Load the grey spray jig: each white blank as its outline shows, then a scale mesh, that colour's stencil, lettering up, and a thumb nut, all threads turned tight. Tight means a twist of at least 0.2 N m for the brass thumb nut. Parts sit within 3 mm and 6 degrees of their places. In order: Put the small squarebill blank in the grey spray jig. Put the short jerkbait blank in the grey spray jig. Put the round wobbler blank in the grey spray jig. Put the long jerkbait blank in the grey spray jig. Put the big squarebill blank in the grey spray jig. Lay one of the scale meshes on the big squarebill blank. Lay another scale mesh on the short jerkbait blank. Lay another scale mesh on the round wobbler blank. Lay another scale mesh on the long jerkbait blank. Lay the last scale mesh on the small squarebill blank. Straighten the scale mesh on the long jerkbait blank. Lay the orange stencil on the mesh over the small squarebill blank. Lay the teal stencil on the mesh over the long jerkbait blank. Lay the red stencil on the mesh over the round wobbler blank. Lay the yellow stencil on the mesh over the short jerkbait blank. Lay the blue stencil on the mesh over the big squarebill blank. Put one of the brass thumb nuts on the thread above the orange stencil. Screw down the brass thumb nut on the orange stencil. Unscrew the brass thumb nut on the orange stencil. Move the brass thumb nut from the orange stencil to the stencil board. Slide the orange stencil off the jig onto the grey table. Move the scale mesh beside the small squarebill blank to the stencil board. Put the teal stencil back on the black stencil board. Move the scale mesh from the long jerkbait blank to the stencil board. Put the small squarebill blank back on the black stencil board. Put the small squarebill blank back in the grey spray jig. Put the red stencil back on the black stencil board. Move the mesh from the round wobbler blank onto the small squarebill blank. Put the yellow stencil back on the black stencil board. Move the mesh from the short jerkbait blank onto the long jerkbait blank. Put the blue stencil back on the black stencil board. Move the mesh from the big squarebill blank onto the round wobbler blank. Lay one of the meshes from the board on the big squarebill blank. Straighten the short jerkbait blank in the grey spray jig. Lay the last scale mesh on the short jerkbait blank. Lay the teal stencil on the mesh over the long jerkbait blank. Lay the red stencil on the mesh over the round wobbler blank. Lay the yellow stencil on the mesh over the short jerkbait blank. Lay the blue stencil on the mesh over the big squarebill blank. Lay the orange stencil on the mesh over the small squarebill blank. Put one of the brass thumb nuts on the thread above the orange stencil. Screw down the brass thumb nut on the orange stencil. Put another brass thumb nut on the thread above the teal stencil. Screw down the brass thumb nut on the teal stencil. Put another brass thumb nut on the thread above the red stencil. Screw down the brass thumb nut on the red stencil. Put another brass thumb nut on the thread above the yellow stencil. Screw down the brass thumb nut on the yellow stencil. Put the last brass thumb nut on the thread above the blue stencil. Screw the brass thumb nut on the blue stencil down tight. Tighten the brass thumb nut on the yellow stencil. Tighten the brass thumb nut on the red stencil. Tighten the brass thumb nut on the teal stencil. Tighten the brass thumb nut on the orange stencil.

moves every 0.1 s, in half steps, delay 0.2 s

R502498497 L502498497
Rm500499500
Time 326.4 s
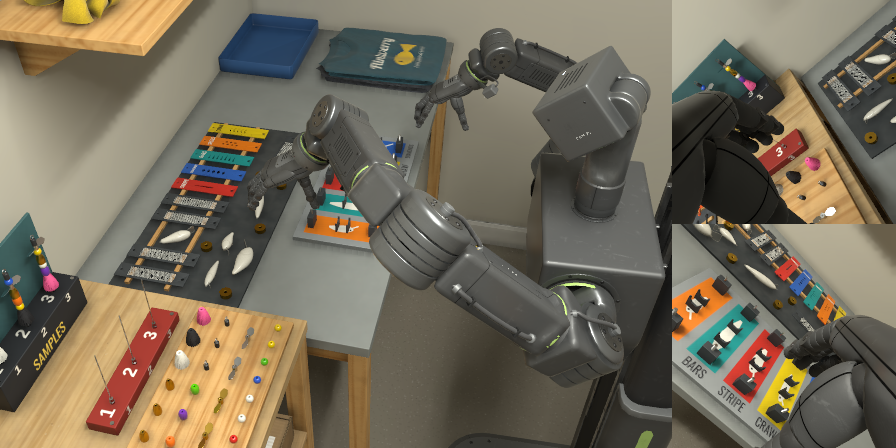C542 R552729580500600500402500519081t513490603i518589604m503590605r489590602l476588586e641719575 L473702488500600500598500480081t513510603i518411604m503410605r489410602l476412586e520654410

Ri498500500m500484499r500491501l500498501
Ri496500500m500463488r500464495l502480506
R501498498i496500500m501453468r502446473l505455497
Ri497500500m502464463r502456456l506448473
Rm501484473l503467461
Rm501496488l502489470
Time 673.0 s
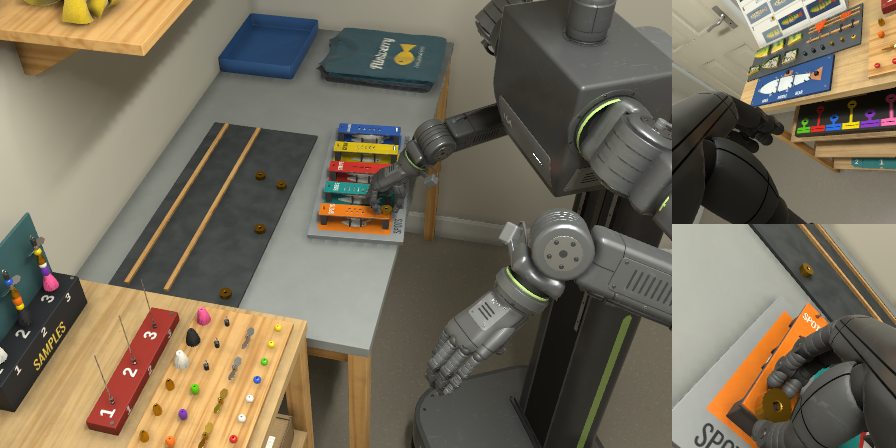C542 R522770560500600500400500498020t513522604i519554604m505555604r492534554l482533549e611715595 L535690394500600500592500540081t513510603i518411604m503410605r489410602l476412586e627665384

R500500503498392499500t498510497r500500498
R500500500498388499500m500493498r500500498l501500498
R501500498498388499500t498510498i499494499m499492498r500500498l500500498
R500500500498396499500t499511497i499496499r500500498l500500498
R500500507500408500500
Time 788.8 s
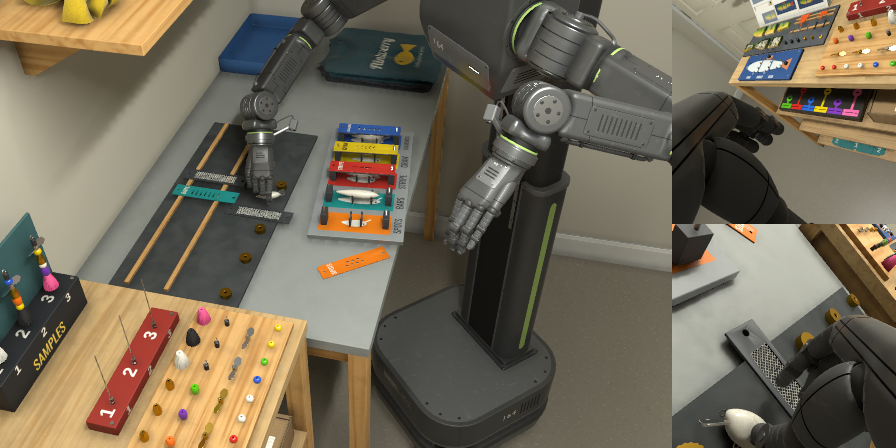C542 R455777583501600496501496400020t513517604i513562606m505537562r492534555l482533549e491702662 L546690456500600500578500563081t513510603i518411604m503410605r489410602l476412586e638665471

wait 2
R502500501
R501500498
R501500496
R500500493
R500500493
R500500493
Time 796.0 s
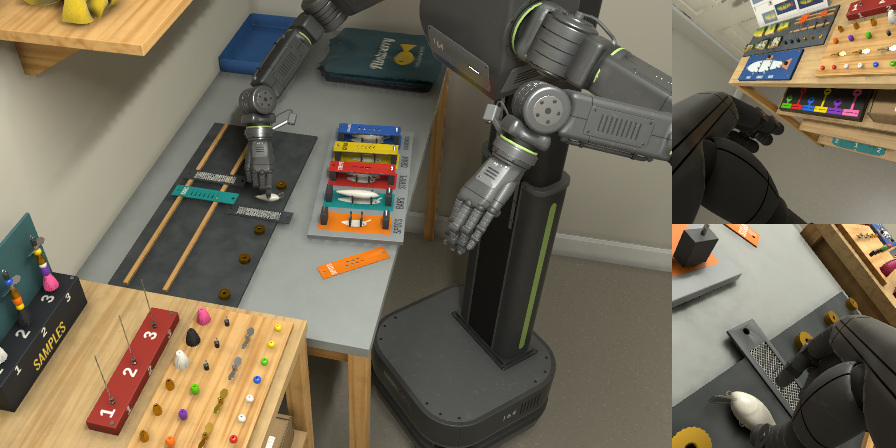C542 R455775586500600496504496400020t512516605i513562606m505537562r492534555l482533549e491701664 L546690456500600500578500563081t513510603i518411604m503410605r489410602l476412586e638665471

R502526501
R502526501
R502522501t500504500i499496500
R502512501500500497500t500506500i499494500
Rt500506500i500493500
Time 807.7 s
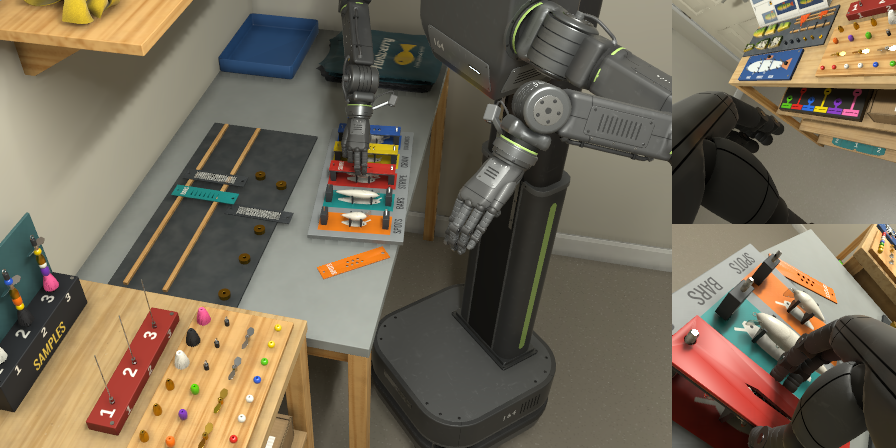C542 R510773602501600498486498401034t513515605i520561605m506561605r492534552l482533547e510689688 L546690456500600500578500563081t513510603i518411604m503410605r489410602l476412586e638664471

R502490501
R500488500
R500486500
R500486500r500501499
R502486501
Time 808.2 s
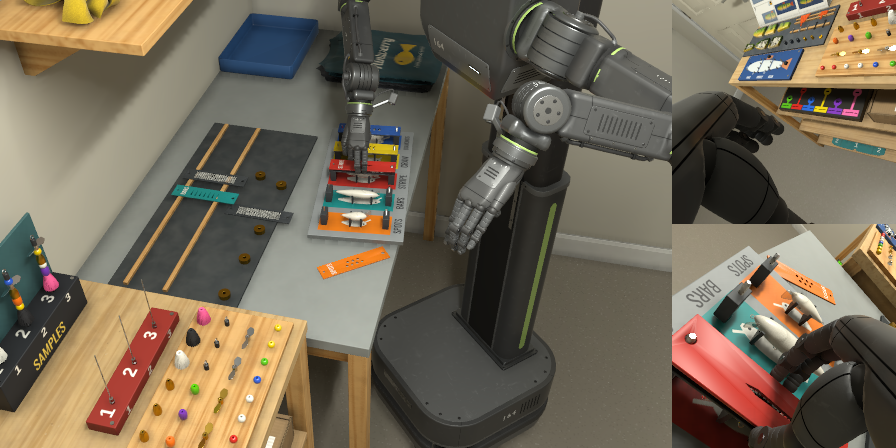C542 R510771602500600498485498401034t513515605i520561605m506561605r492533550l482534544e509687688 L546690456500600500578500563081t513510603i518411604m503410605r489410602l476412586e638664471

R502484501
R502486501
hold
R500496503r499501499
hold
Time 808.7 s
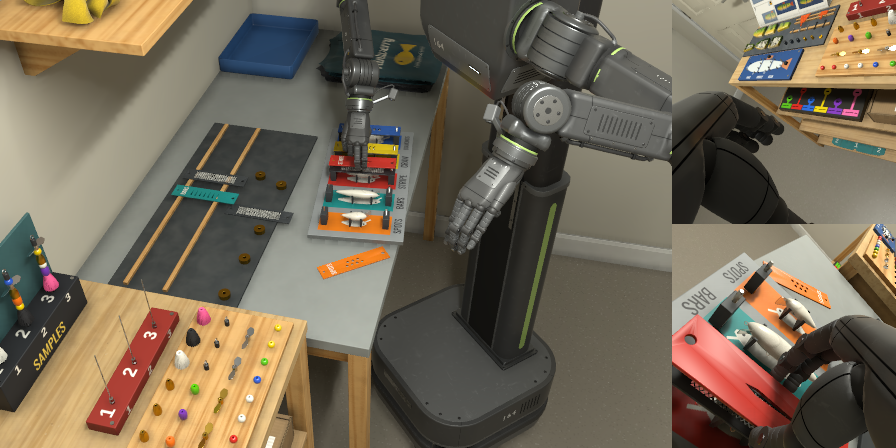C542 R510768602501600498486498401034t513515605i520561605m506561605r492534549l482534544e508685689 L546690456500600500578500563081t513510603i518411604m503410605r489410602l476412586e638664471

hold
hold
R502488501t501512498i500494499m499494498l500501499
R499476502t501513498r500501499
R490472503i500493499m499493498
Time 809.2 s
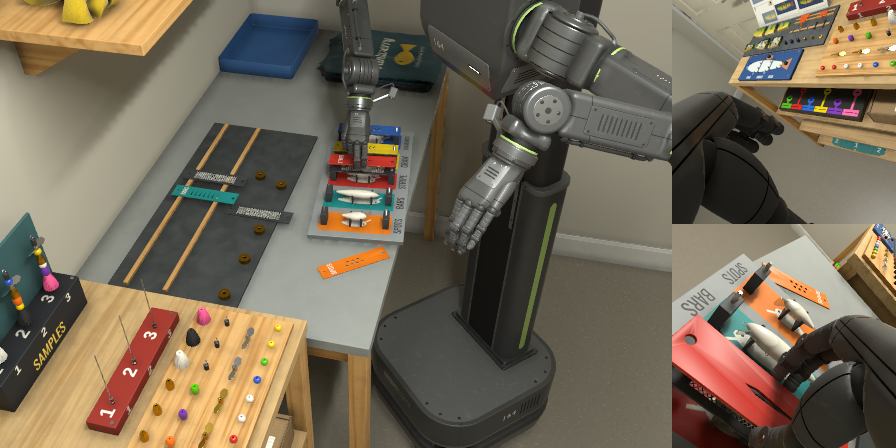C542 R510767602501600498485498401034t513515605i520561605m506561605r491535548l482534544e508685689 L546690456500600500578500563081t513510603i518411604m503410605r489410602l476412586e638664471

R472476507
R442486515
R410494521500502500500m500494499
R380500528500504500500
R359500533500506500500
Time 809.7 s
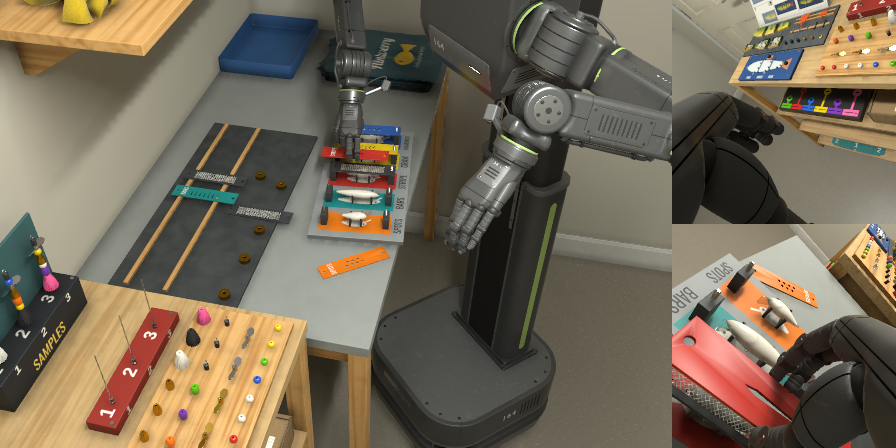C542 R502763604501600498486498401034t513515605i520561605m505561605r491536547l482535543e504678689 L547690456500600500578500563081t513510603i518411604m503410605r489410602l476412586e638664471

R347498536500506500500
R344496537499508502500
R342496536499508502500
R345498535499508502500
R345500535499506502500
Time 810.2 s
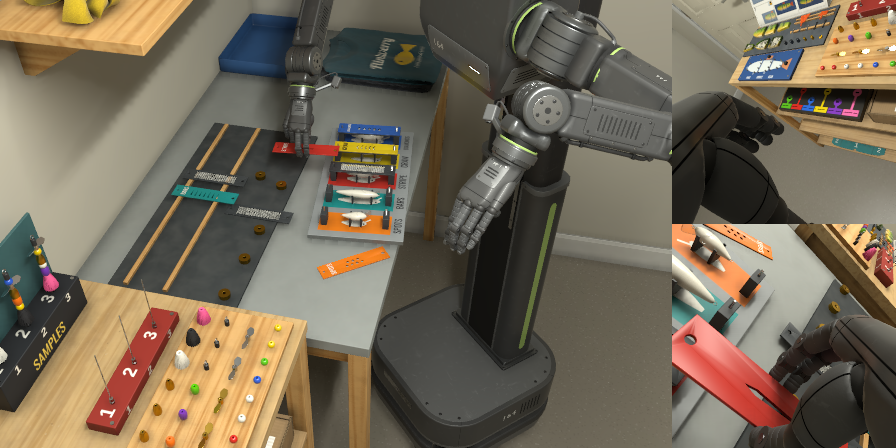C542 R470764611501600499481499402034t513515605i520561605m505561606r491536547l482535543e498674686 L546690456500600500578500563081t513510603i518411604m503410605r489410602l476412586e638665471

R348506535500506503500
R351516534500506503500
R358530535500506503500
R383548528
R415564522500504500500
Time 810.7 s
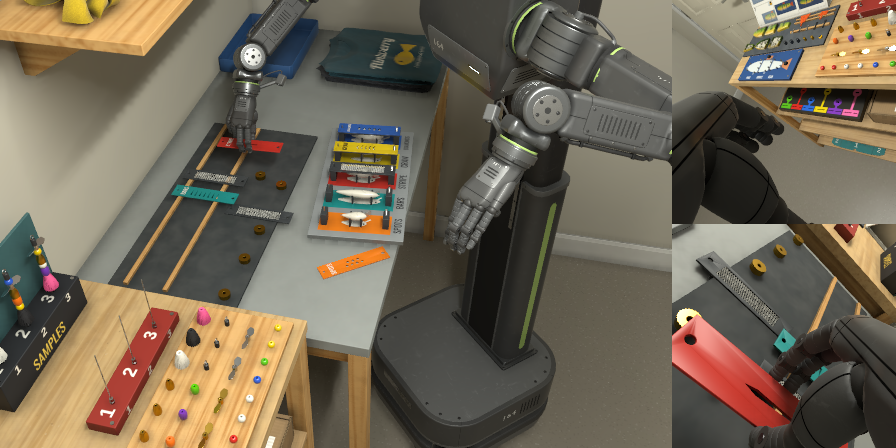C542 R436766618500600498476498403034t513515605i520561605m505561606r491536547l482535543e493686677 L546690456500600500578500563081t513510603i518411604m503410605r489410602l476412586e638665471

R455564511
R484556505502502501500
R499540502
R504530501
R503520500
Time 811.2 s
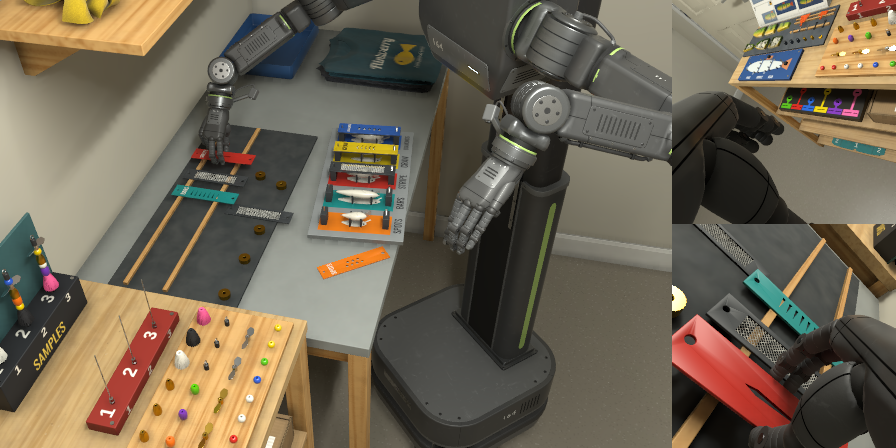C542 R424778620499600498475498403034t513515605i520561605m505561606r491536547l482535543e489698664 L546690456500600500578500563081t513510603i518411604m503410605r489410602l476412586e638665471

R503514500
R502510501
Rt500510498i499495499m500495498
Rt500503500i500498500m500498500
R502500501500500497500t500499500i500501500m500501500
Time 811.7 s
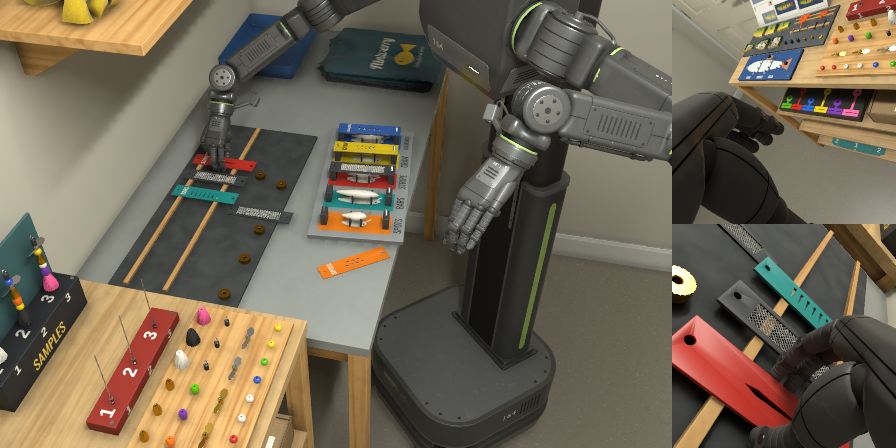C542 R424781620499600499475498403034t513515605i520561605m505561605r491536547l482535543e489700662 L546690456500600500578500563081t513510603i518411604m503410605r489410602l476412586e638665471

Rt500499500m500502500
Rt500498500i500502500m500502500
Rt500498500i500503500m500503500
Rt500495500i500507500m500506500r500499501l500499501
Ri500507500m500507500r500499504
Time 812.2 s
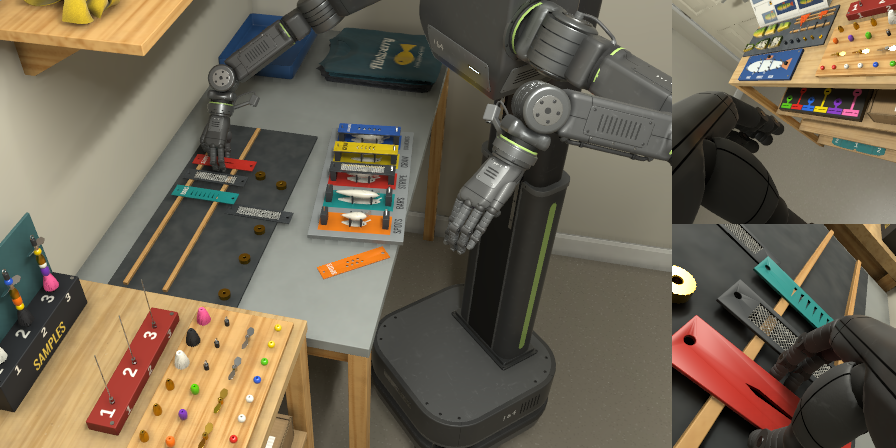C542 R424781620500600498475499403039t512512605i520563606m505563606r491536547l482535543e488700661 L546690456500600500578500563081t513510603i518411604m503410605r489410602l476412586e638665471

Rt500498500r500499503l501498503
Rr500498503l501498503
R502492501r500499504l501499504
R502480501l500500503
R510458500r500501503e501468536
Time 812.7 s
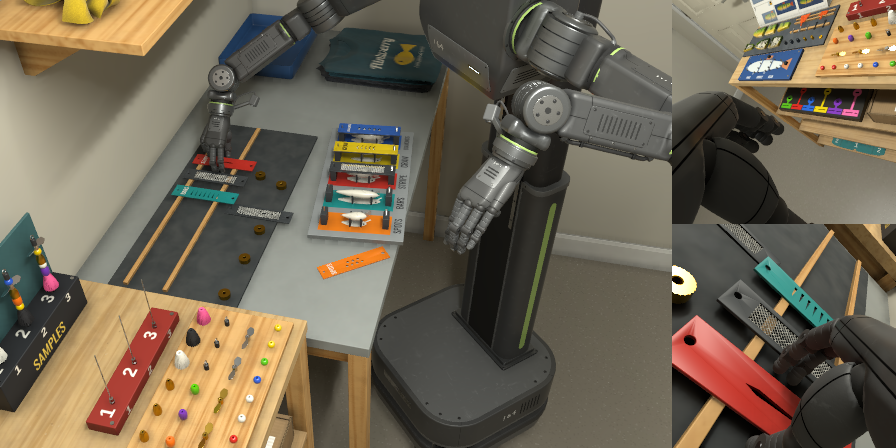C542 R424781620500600498475499403049t512509605i520570606m505570606r491533552l482533547e488700662 L546690456500600500578500563081t513510603i518411604m503410605r489410602l476412586e638665471

R524434495r500500502l500500502
R554424490500498500500
R593428481500496500500
R625442472498494499500
R645460468498494499500
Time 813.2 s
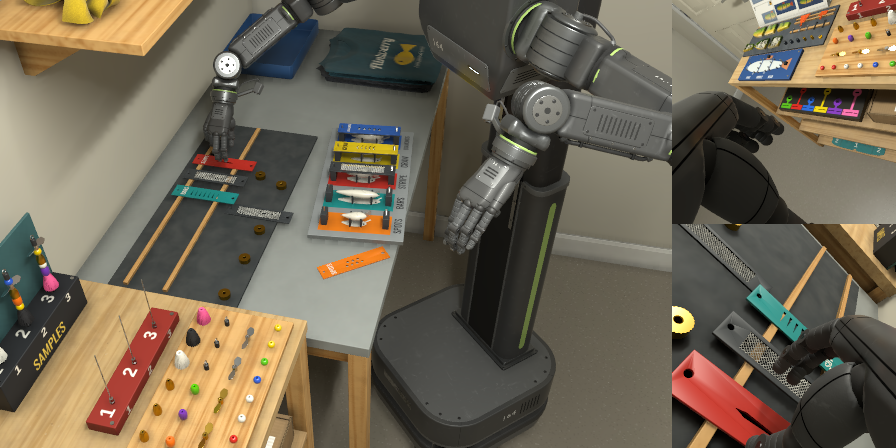C542 R431769619500600499475499403049t512509605i520570606m505570606r491534555l482533550e491689674 L546690456500600500578500563081t513510603i518411604m503410605r489410602l476412586e638665471

R654476466498494499500
R658486464498492499500
R659492463498492499500
R659496463498492499500
R659498463497492498500
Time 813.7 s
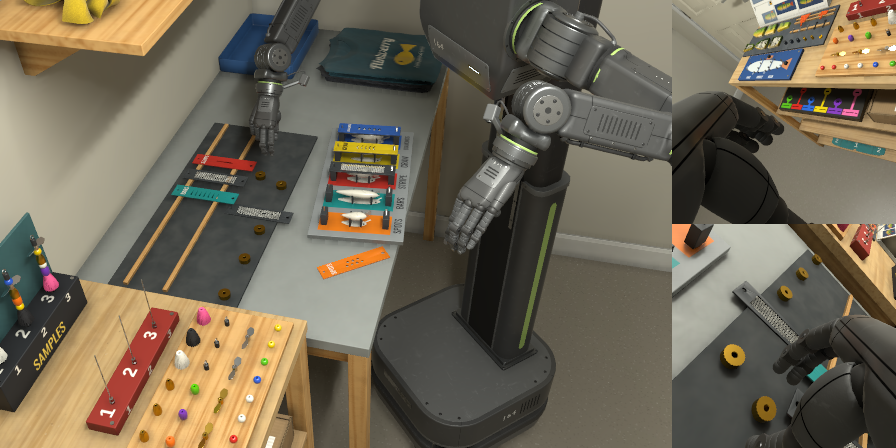C542 R463763612499600500480499402049t512509605i520570606m505570606r491534555l482533550e497675686 L546690456500600500578500563081t513510603i518411604m503410605r489410602l476412586e638665471

R660498464497492498500
R658498464
R652498465498496499500
R630500469497496500500
R599504476
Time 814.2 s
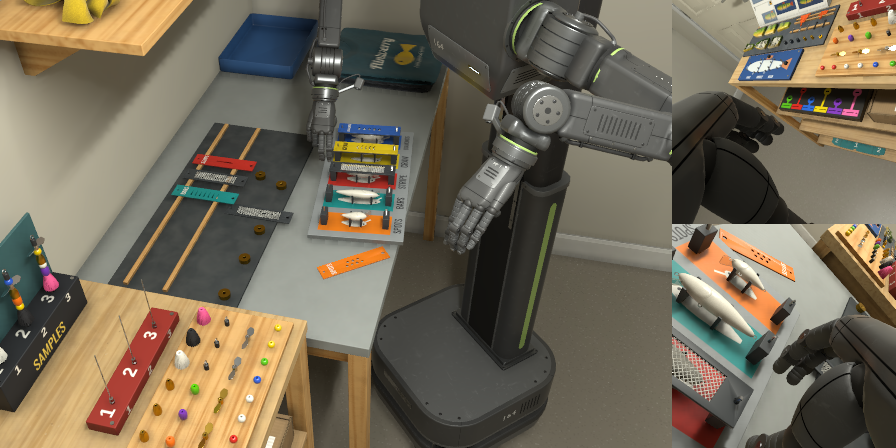C542 R496764605500600499485499401049t512509605i520570606m505570606r491534555l482533550e502676688 L546690456500600500578500563081t513510603i518411604m503410605r489410602l476412586e638665471

R565512486
R535520493
R514522498
R504516501
hold
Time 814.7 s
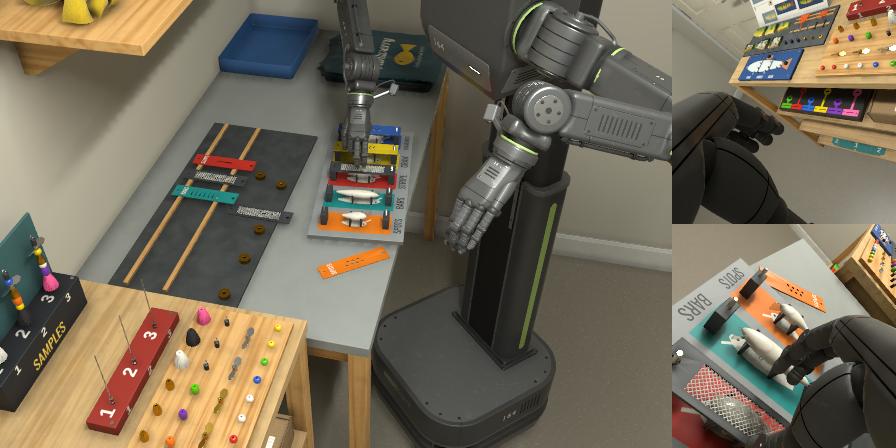C542 R510766602500600498486498401049t512509605i520570606m505570606r491534555l482533550e507684689 L546690456500600500578500563081t513510603i518411604m503410605r489410602l476412586e638665471

hold
hold
R499506502
R499514502
R499522502
R499526502
